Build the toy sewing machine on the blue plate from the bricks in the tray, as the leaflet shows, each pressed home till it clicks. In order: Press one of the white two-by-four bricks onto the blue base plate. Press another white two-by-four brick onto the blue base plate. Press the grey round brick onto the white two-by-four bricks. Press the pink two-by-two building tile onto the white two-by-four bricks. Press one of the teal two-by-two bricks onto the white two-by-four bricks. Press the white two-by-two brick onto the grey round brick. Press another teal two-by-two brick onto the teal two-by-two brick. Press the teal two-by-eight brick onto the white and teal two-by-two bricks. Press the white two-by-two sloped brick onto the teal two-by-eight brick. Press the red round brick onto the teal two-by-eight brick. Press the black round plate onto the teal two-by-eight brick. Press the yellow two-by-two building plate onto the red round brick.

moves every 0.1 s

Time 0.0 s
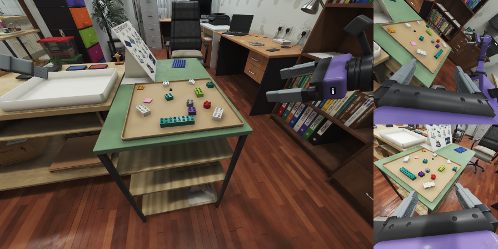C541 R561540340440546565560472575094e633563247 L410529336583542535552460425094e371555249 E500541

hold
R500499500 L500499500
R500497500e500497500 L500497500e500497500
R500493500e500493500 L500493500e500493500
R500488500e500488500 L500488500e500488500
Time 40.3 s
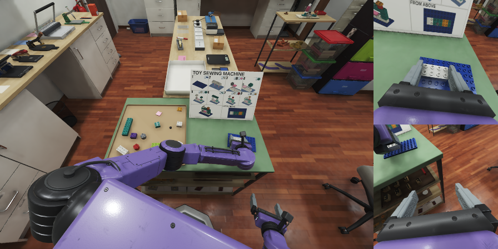C554 R589677274532557575592500461094e592609160 L574674355518555582598500479062e486614302 E523554

hold
L500500500
hold
L500498500
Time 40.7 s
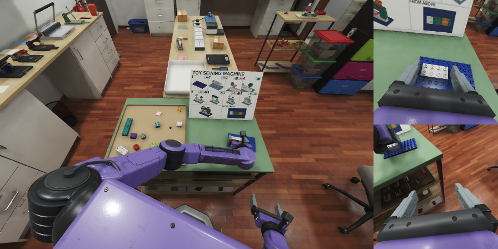C554 R589677274532557575592500461094e592609160 L574674355517556581598501479076e486614302 E523554

L499490500
L497480501
L486469504500497500500
L472463508500494500474e472492528
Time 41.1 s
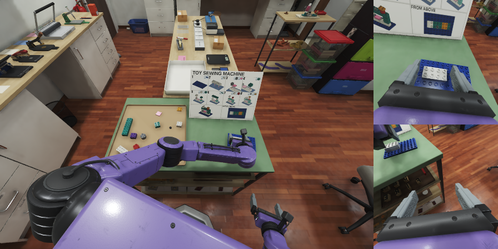C554 R589677274532557575592500461094e591609160 L573669355517556581598501479076e484612306 E523554

L455463511500491500500e461492532
L442467514499489500500
L433473516499487500500
L429478517499486500500
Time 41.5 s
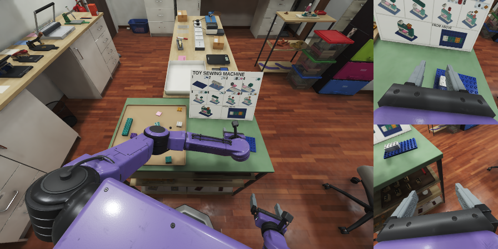C554 R589677274532557575592500461094e592609160 L557658359509557582599500489050e470610316 E523554

L427481517500485501500
L426483517500484501500e452487519
L425485516500483501500e452487515
L423486514499482501500e452487512
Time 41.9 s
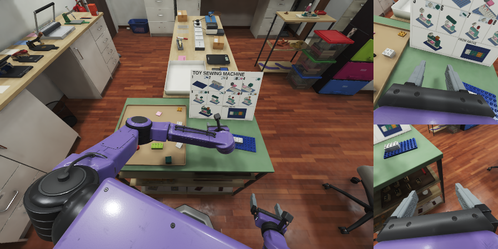C554 R589678274532557575592500461094e591609160 L534652364496557582600500505050e454605323 E523554

L423487512499481500500
L422487509499481500500
L422488505499481500500
L422490502499480501500
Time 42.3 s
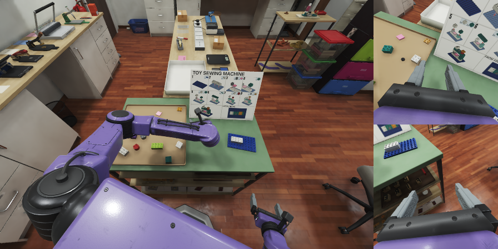C554 R589677274532557575592500461094e592609160 L509647367480558579597500524050e438600326 E523554

L422490498499480501500
L422491495499480501500
L422492491499480500500e452484490
L422493488499480500500
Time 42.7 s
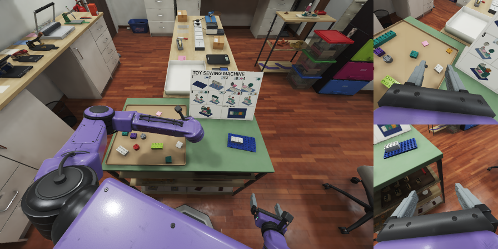C554 R589677274532557575592500461094e592609160 L485644366464559572590500544050e423594325 E523554

L423494484499481500500
L424494481500481500500
L425495477500482501500
L426497474499482501500
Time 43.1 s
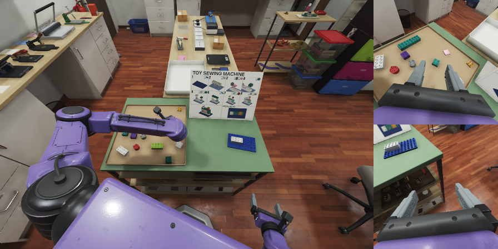C554 R589677274532557575592500461094e592609160 L461642360451560564579500561050e407589319 E523554

L427498471499483501500
L427499470499483500500
L428499468500484500500
L429500468500485500500
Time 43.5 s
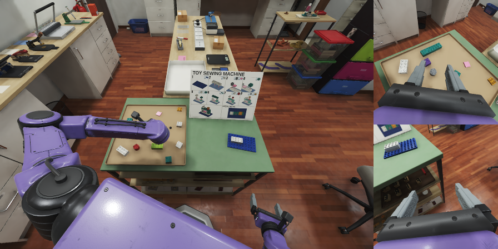C554 R589677274532557575592500461094e592609160 L438642351441560553567500574050e392582307 E523554

L432502468500486500500
L436505470499488500500
L444507473499490500500
L454509478499493500500
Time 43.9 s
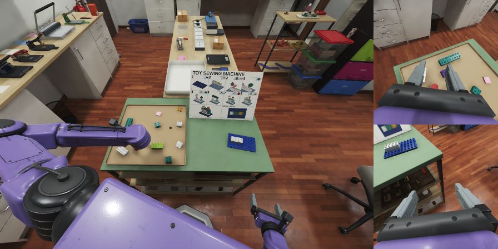C554 R589677274532557575592500461094e592609160 L417643342434561545557500583050e381574293 E523554

L466512484
L478513489
L488510494
hold
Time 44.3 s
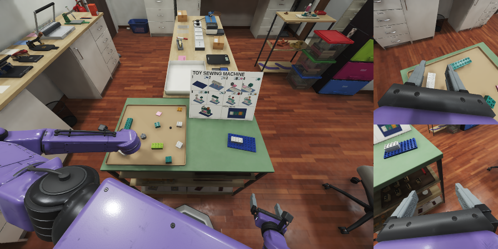C554 R589677274532557575592500461094e592609160 L408647337433561542554501584050e378571287 E523554

hold
hold
hold
R500502500 L500502500
R500508500e501508500 L500508500e501507502
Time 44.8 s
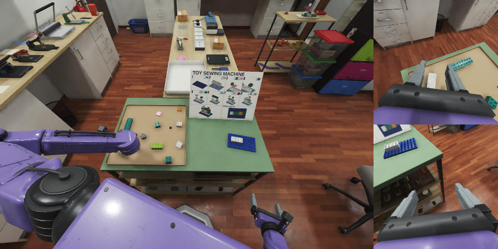C554 R589678274532557575592500461094e592609160 L408647337433561542554501584050e378571287 E523554

R500517500e501517500 L500517500e501516502
R500526500e500526500 L500526500e501525502
R500533500e499531501 L500533500e501531502
R500534500e499532501 L500534500e501532502
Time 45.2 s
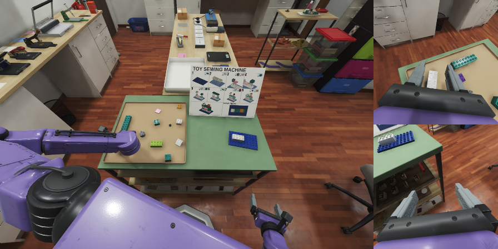C554 R589679274532557575592500461094e591608160 L408648337433561542554501584050e379569287 E523554

R500532500e499531501 L500532500e501531502
R500530500e499530500 L500530500e500530501
R500526500e501528500 L500526500e500528499
R500519500e502523499 L500519500e499524497
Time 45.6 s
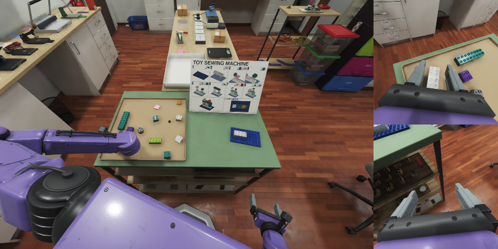C554 R589679274532557575592500461094e591609160 L408648337433561542554501584050e379570288 E523554

hold
R500504500
hold
hold
hold
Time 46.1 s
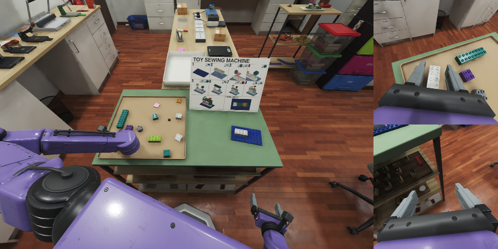C554 R589677274532557575592500461094e592609160 L408647337433561542554501584050e378570287 E523554

L501505500501499500500
L501509499
L501515499
L501517500
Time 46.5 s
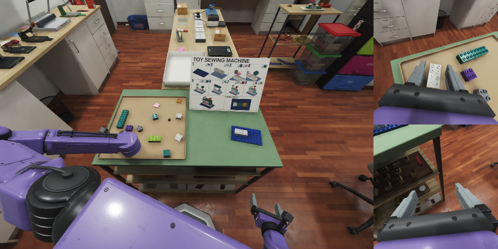C554 R589677274532557575592500461094e592609160 L408650337432560542553500585050e379571288 E523554

L501518500501500500500
L501516500
L501512500
L501508500
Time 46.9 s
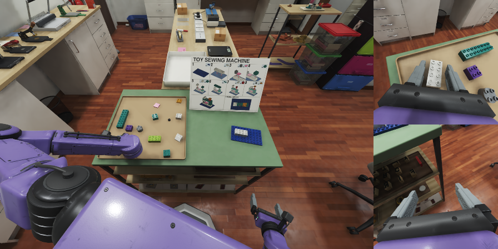C554 R589677274532557575592500461094e592609160 L408655337432560542553500585050e380574291 E523554

hold
L500502500
hold
L500500500500500500460
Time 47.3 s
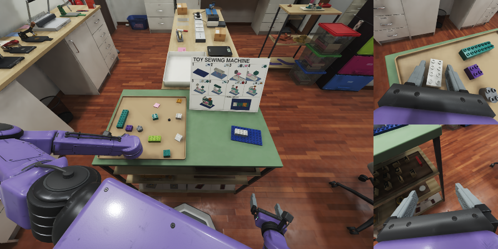C554 R589677274532557575592500461094e592609160 L408656337432560542553500585050e380574291 E523554

L500500500500500500460
L500500500500500500460
L500500500500500500490
L500500500500500500490
L500500500500500500490
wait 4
L500490500
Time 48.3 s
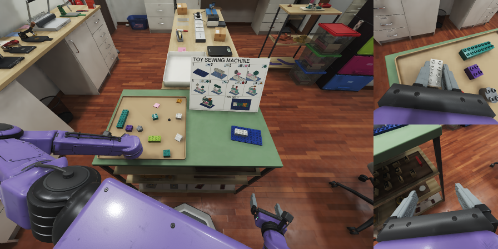C554 R589677274532557575592500461094e592609160 L408655337432560542553500585031e380574291 E523554

L502480501500501500500
L512470509500506500500
L525466519500511500500
L539470530500517500500
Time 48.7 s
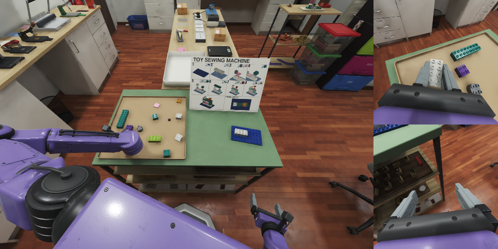C554 R589677275532557575592500461094e592609160 L413646340436560547559500581031e379572289 E523554

L549476537500521501500
L555482541501524501500
L556486541501525500500
L555489539501526500500
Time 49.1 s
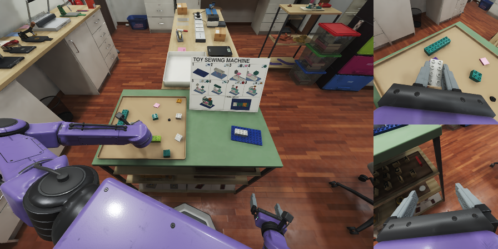C554 R589677274532557575592500461094e592609160 L430641353449560562577500563031e383576296 E523554

L553492537500526500500
L552494535500526500500
L551495534500526499500
L550496532500526499500
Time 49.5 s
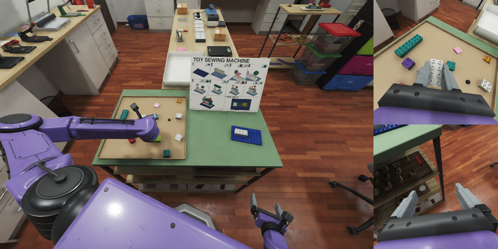C554 R589677274532557575592500461094e592609160 L446639364468560574592501539031e387578302 E523554

L550496531501526499500e508507510
L550496528501526499500
L550497525500526499500
L550498522500526500500
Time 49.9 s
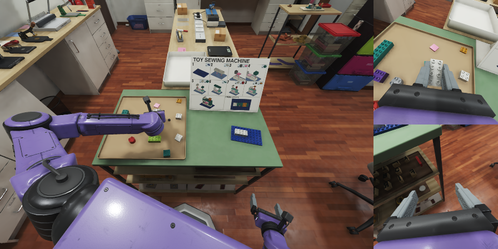C554 R589677274532557575592500461094e592609160 L462638374490560580599500512031e390581306 E523554

L550498520500526500500
L550498517500526500500
L551498515500526499500
L551498512500526499500
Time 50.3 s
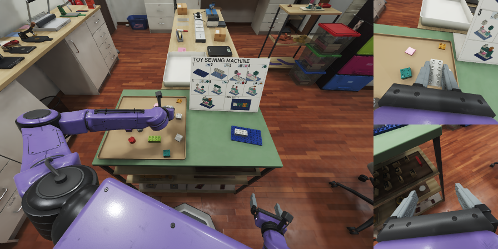C554 R589677274532557575592500461094e592609160 L478637379513560579599501484031e394582310 E523554

L551498510500526499500
L552498507500526499500
L552499505500526499500e514508511
L552499502500526499500
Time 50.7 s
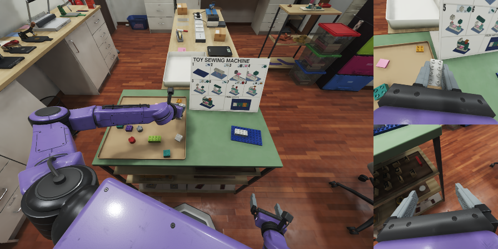C554 R589677274532557575592500461094e592609160 L495636382535559573590500457031e399584314 E523554

L552500499500526499500
L552500496500526500500
L552500494500526500500
L552500492500526500500
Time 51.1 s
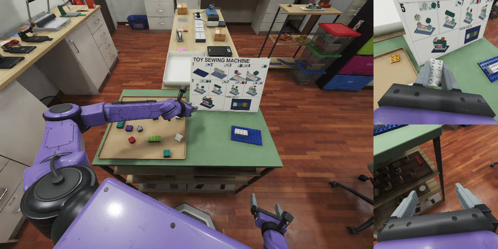C554 R589677274532557575592500461094e592609160 L512636381553560560574501433031e405585318 E523554

L552501489500525499500
L552500487500525499500
L552501484499525499500e531496517
L552501482499526500500e533494517
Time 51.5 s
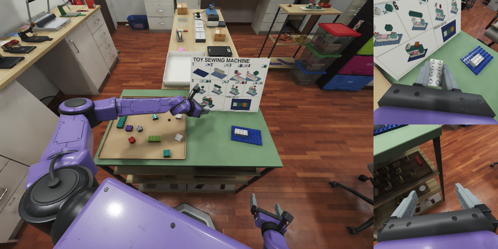C554 R589677274532557575592500461094e592609160 L529637377568560543553500415031e414584324 E523554

L552502479499526500500e534491516
L552502477500526500500e539491516
L553502475500525499500e542496514
L554502473500525499500e542504510
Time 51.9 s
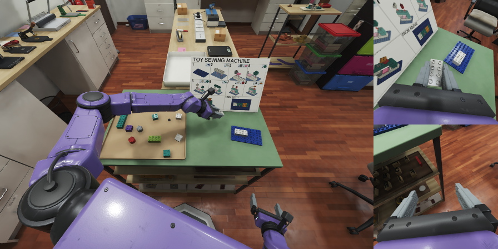C554 R589677274532557575592500461094e592609160 L546637370577560521526500404031e426582329 E523554

L555502472500525499500e546514507
L557503469500525500500
L559504468500525500500
L560506467501524499500
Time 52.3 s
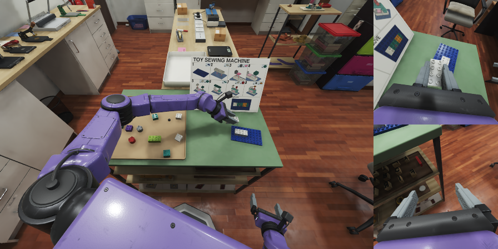C554 R589677274532557575592500461094e592609160 L564639360580560499499500400031e442587331 E523554

L558508468501522499500
L551510472501517499500
L542511478500512499500
L531513484500507500500
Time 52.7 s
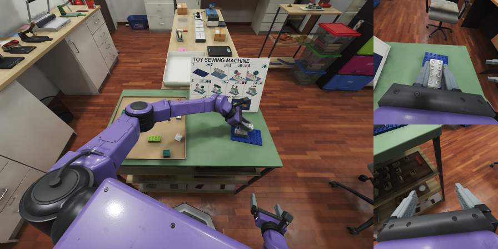C554 R589677274532557575592500461094e591609160 L580642352579559484480500402031e460592328 E523554

L521513490
L512511494
L505508497
hold
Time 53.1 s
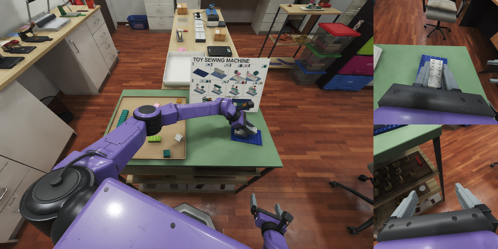C554 R589677274532557575592500461094e592609160 L584645350578560483479500402031e466594326 E523554

L500502500
hold
hold
hold
L504501499
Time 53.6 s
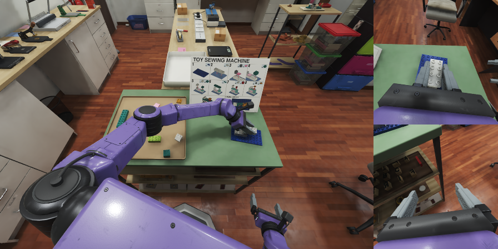C554 R589677274532557575592500461094e592609160 L584646350578560483479500402031e467595325 E523554

L508501499
L515503498
L519505497
L519506497500500501500
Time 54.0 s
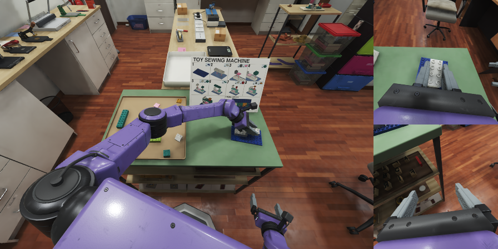C554 R589677274532557575592500461094e592609160 L589647349578560483478500402031e471595324 E523554

L516507497
L510510499
L505513499
L501514500
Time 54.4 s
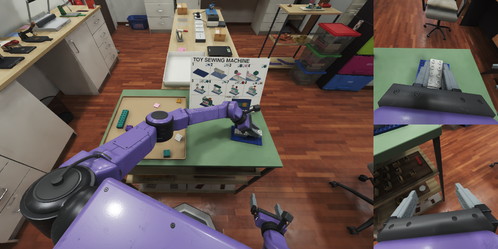C554 R589677274532557575592500461094e592609160 L592650349578560483478500402031e477596320 E523554

L500513500
L499510501
L499507500
hold
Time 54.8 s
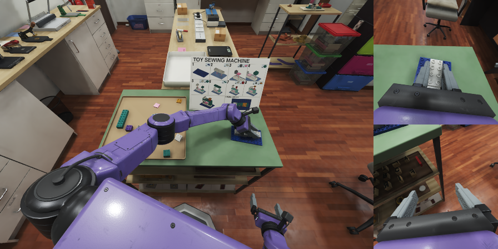C554 R589677274532557575592500461094e592609160 L592653349578560483478500402031e478598319 E523554

L500503500
L500504500
L500505500
L500509500
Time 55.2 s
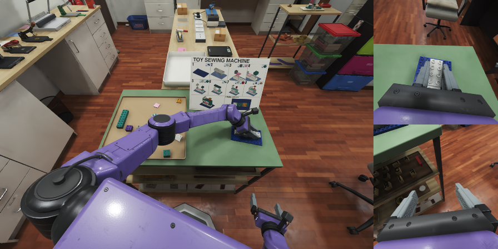C554 R589677274532557575592500461094e592609160 L592654349578560483478500402031e479598319 E523554

L500514500
L500518500
L500521500
L500519500
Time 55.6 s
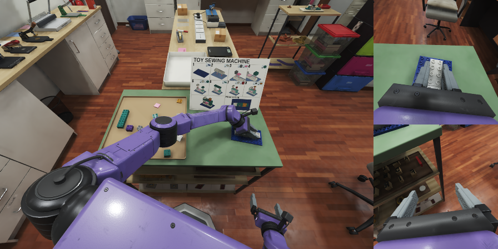C554 R590677275532557576592500461094e592610161 L593655350579559483478500402031e481599318 E523554

hold
hold
hold
L500510500
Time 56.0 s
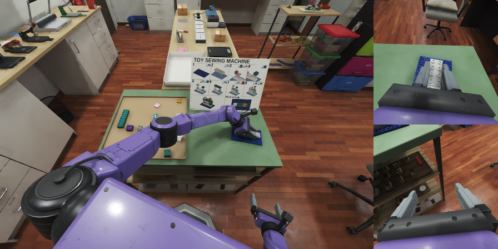C554 R590677275532557576592500461094e593610161 L593655350579558483478501402031e482600318 E523554

L500502500
L500501500
L500501500500500502513
hold
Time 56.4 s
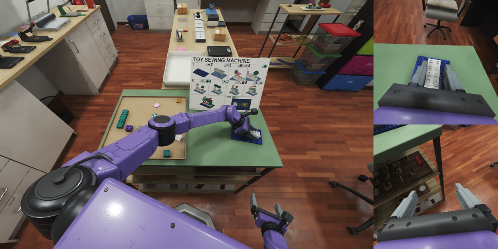C554 R589677274532557575592500461094e592609160 L592655349579559483478500402044e479599318 E523554

hold
hold
L499498500
L499490500
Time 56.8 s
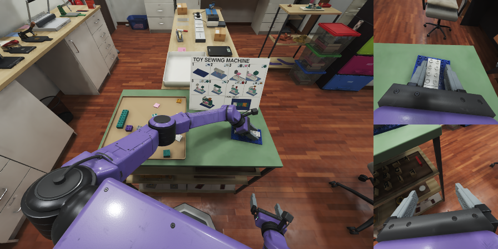C554 R589677274532557575592500461094e592609160 L592655349578560483478500402044e479599318 E523554

L498480501500499500500
L488470502500496500500
L474465503500493500500
L456467505500489500500
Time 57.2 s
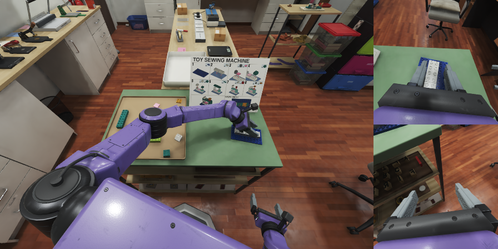C554 R589677274532557575592500461094e591609160 L588646350579560487483501401044e471595323 E523554

L441474505500487500500
L433482505499484500500
L429487504499483500500e425466513
L428491504499482500500e427467505
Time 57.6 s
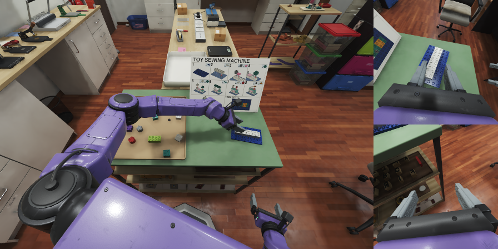C554 R589677274532557575592500461094e592609160 L567640352580560502501501400044e447586331 E523554

L427493504499481500500e431473498
L427495504499480500500e430489489
L427496505499479499500
L426497506499478500500
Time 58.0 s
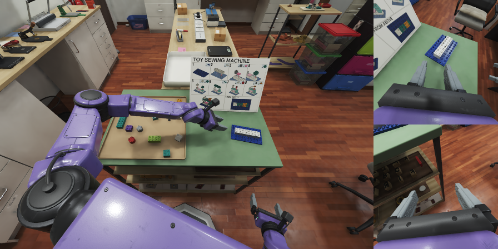C554 R589677274532557575592500461094e592609160 L543638353578560519524500403044e425581329 E523554

L426497507500477500500
L425498508500476500500
L425498508500476500500
L425499509500476500500
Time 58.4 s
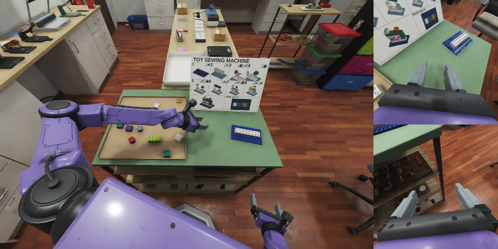C554 R589677274532557575592500461094e592609160 L520637355570560538548500412044e404582318 E523554

L424500508500476500500
L424501508500476501500
L423502507500476501500
L423502507501477501500
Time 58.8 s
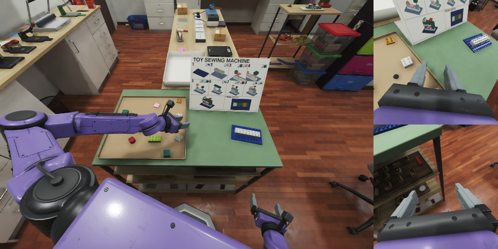C554 R589677274532557575592500461094e592609160 L495637357558560555569500427044e389578305 E523554

L423503507501477501500
L423504507500478501500
L423505506500479500500
L423506506500480500500e481477454
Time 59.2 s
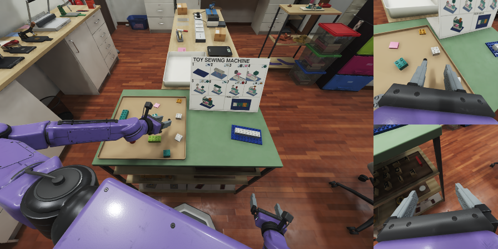C554 R589677274532557575592500461094e592609160 L471638359543560567584500446044e380572290 E523554

L423507505500481500500
L427508504500483501500
L432510504500485501500
L442512503500489501500
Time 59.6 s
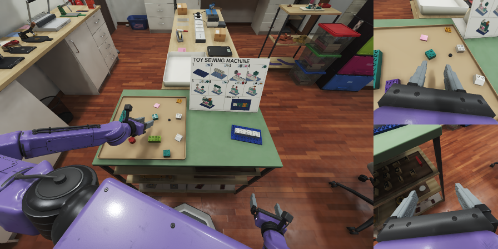C554 R589678274532557575592500461094e592609160 L448641361530560574593500462044e375566276 E523554

L451514503500492500500
L465515502500495500500
L477515501
L488512500
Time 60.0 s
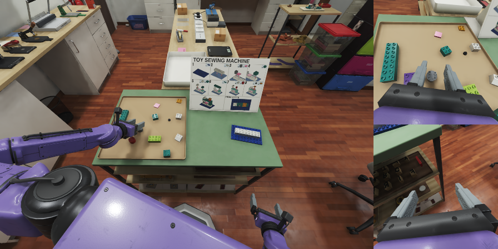C554 R589678274532557575592500461094e592609160 L437646361526560575594500467044e374565270 E523554

L494508500
L498504500
hold
L500501500
hold
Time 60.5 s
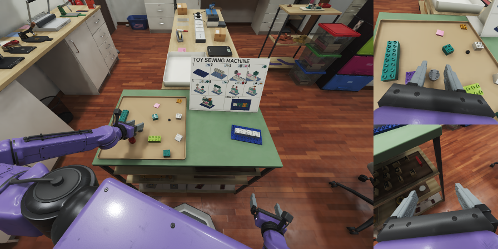C554 R589678274532557575592500461094e592609160 L436647361526560575594500467044e374566270 E523554

hold
hold
L501504500
L502508501500499500500
L502514501
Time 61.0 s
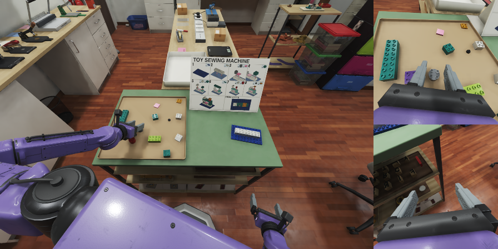C554 R589678274532557575592500461094e592609160 L436649361526560575595500468044e374566271 E523554

L502517501
L501517501
L501515500
L500511500
